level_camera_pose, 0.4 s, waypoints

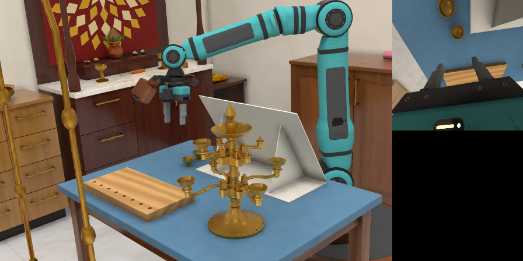R -107 463 1668, -6 99 -13, 74 -4 -67, 66. Base. Camera 642, -2 29 96, 100 7 0
R473616667494599487574496433066 B500500500

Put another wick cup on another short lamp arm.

R493644688486598485574500432066
